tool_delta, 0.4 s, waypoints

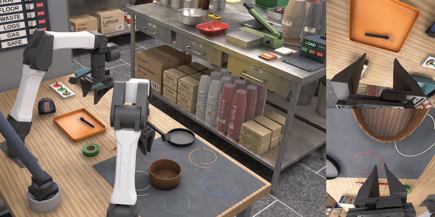R -30 800 1085, -5 100 4, -60 0 -80, 20. L -278 746 1367, -3 100 2, -70 -3 72, 75. Camera 1715, 2 50 87, 100 -3 0

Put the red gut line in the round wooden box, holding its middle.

R494501505500500496500
